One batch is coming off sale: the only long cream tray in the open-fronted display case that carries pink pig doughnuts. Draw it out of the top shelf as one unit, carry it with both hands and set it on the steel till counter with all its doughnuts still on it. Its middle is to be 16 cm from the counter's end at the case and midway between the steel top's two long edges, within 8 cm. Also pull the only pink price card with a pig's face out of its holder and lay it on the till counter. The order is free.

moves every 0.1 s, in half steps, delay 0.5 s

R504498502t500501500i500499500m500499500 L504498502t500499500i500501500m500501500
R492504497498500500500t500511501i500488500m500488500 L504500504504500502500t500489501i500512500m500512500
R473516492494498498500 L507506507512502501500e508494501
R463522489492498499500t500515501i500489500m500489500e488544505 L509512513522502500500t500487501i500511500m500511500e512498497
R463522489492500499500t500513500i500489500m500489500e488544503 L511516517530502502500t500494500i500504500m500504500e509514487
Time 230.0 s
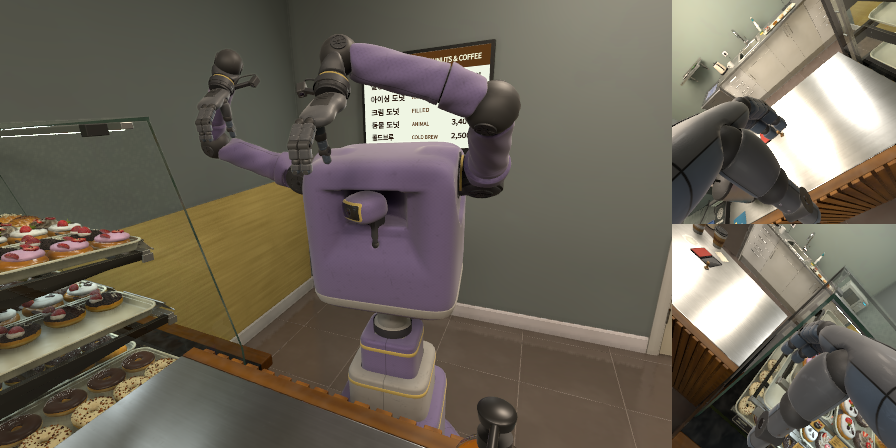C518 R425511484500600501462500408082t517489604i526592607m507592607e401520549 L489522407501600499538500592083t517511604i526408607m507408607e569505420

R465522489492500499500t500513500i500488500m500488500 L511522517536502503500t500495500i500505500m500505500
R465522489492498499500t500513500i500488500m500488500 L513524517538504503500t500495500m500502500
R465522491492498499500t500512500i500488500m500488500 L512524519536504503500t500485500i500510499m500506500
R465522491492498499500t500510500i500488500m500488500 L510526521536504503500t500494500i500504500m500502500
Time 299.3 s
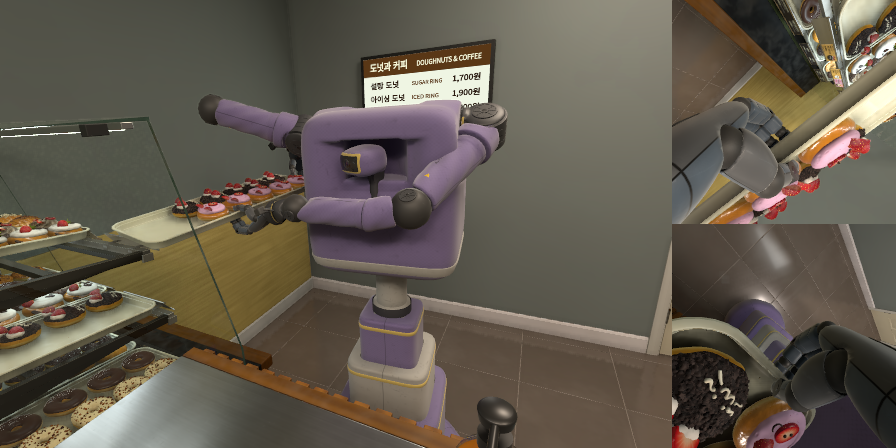C518 R459559578489560421555570545000t516535605i526551605m507551605e402496554 L425565494420463547530407478018t517470603i526437606m507437606e537556445

hold
hold
R504496504
Le494484494
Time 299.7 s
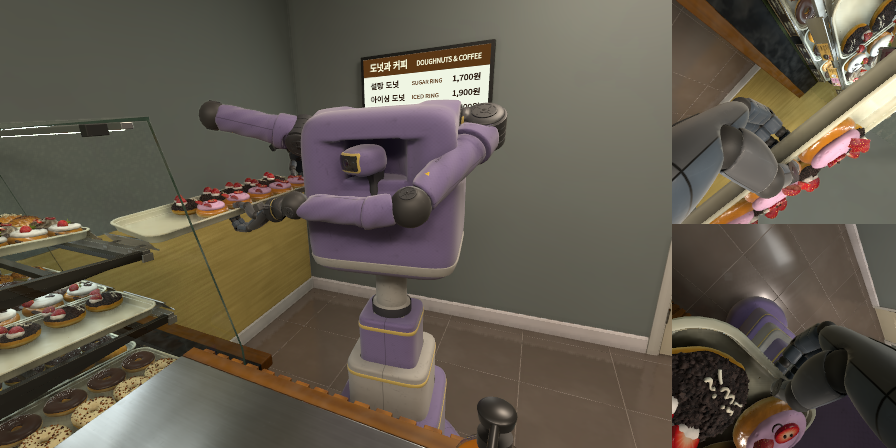C518 R460559578488558419554572543000t516535605i526551605m507551605e401499556 L425564494421463548531407480018t517471603i526437606m507437606e538555444

Le491472489
R506498504 L504486504e493476493
R515504507496502502500e499520512 L511488509503502508500e500496500
R523512512496504502500e500540526 L517488517e506516506
R534518519494504502500e503562544 L522492522503504508500e511532511
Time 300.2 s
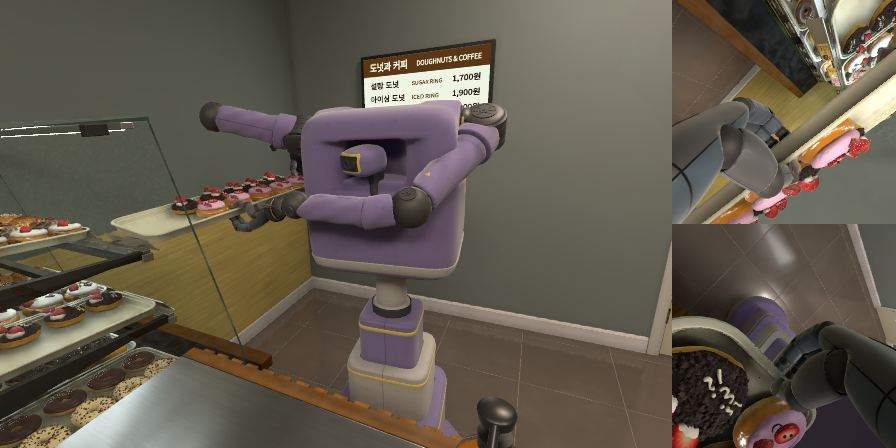C518 R460559578487558419554572543000t516535605i526551605m507551605e401499556 L425563494421463548531407480018t517471603i526437606m507437606e537554443

R542522523492506505500e511574557 L526496528501506510500t502481493e513536513
R546524524494508504500e519574561 L528498530499506510500
R548524522494506504500e523572558 L528498530501506510500
R546522520494506504500t503527485e528562552 L526500528503506508500e504504502
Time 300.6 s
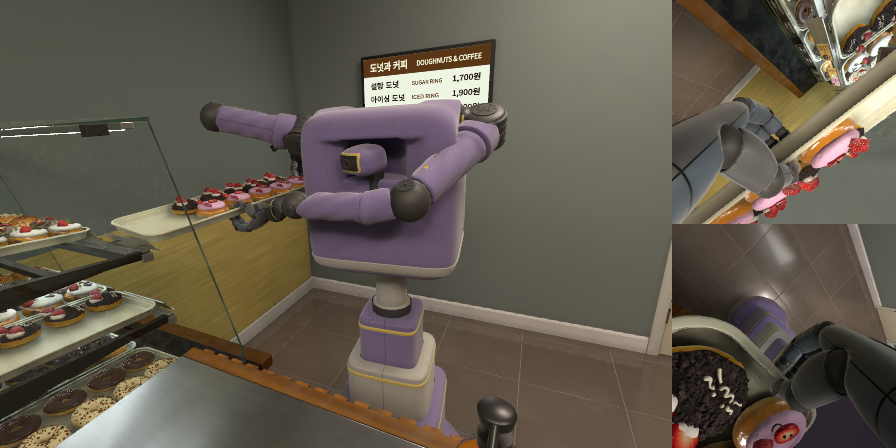C518 R461561578487558419554572543000t516535605i526551605m507551605e402503559 L426564494421463549531407480018t517471603i526437606m507437606e537553442

R542524519496506504500e530552544 L526508526503506508500e508512499
R540532519498506504500e529548538 L526518524503506508500e508514501
R539542517496506502500e529550532 L524532522e506510502
R535552515496506502500e528548526 L522540522505504508500e500502502
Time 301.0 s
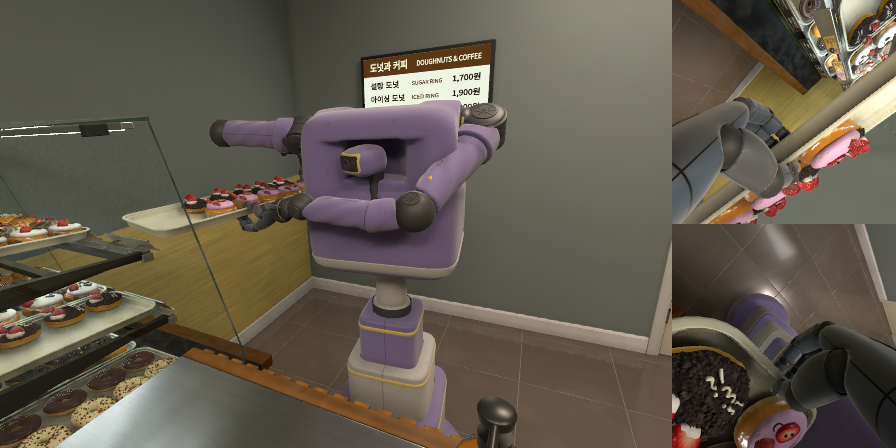C518 R469566582483555418555574538000t516536605i526551605m507551605e406519572 L431565500424463553532407481019t517471603i526437606m507437606e540559444

R531556516e528548522 L522546522504506506500
R528554518498504502500 L520544522504504506500
R526552520 L520542524
R526548520 L524542524
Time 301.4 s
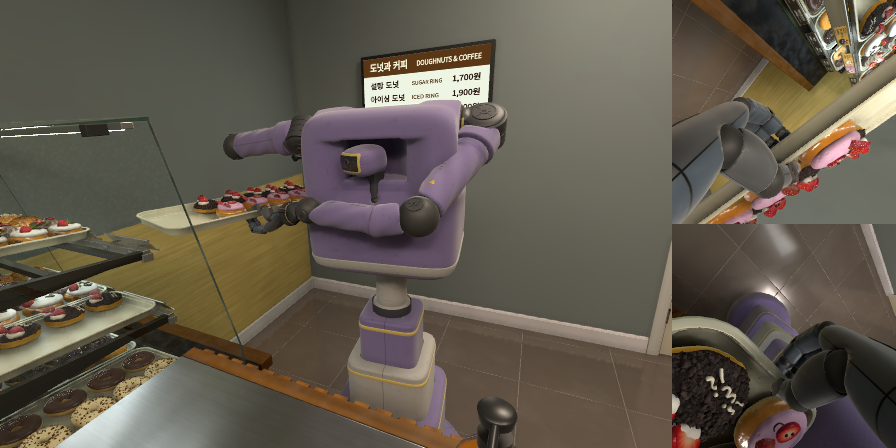C518 R477573585478554419555576535000t517536604i526551605m507551605e412529581 L436571505427463557532407481019t517471603i526437606m507437606e542562445

R528546520 L526540522504502506500
R531548516 L530540520
R533548513 L533540515
R535544511498502500500 L537540513e519526509
